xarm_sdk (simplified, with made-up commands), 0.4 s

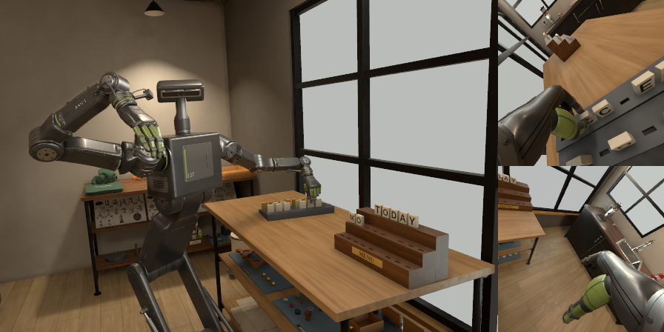R 302 -386 467, 0 0 -100, 100 0 0, 96, tips 15 -12 123, 21 106 124, 4 106 125, -13 107 122, -28 104 102. L 228 684 71, 5 -4 -100, -78 63 -7, 1, tips 15 -34 124, 16 -56 125, 6 -44 71, -10 -40 63, -21 -39 57. Base. Camera 1147 -1007 566, -61 78 -15, 79 61 -6
right.set_servo_cartesian([301.8, -385.8, 466.6, 180.0, 0.0, 90.0])
right.set_gripper_position(850)
right.move_thumb(15.0, -12.1, 123.1)
right.move_index(21.1, 105.7, 124.2)
right.move_middle(4.0, 106.3, 125.3)
right.move_ring(-12.5, 106.7, 121.6)
right.move_little(-28.2, 104.4, 102.2)
left.set_servo_cartesian([227.7, 683.5, 71.5, -176.2, 0.2, -128.8])
left.set_gripper_position(8)
left.move_thumb(15.0, -34.1, 123.6)
left.move_index(16.1, -55.9, 124.9)
left.move_middle(5.9, -44.2, 71.4)
left.move_ring(-10.1, -40.1, 62.9)
left.move_little(-21.0, -38.8, 56.5)
base.move(0.0, 0.0, 0.0)

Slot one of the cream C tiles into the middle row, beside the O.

right.set_servo_cartesian([302.1, -385.9, 466.5, 180.0, 0.0, 90.0])
left.set_servo_cartesian([227.5, 683.3, 77.6, -176.2, 0.2, -128.8])
left.set_gripper_position(3)
left.move_thumb(16.2, -47.8, 119.0)
left.move_index(18.3, -43.8, 121.1)
left.move_middle(6.0, -44.3, 66.4)
left.move_ring(-10.0, -41.1, 58.0)
left.move_little(-20.7, -39.6, 52.7)
base.move(0.1, -0.1, 0.0)
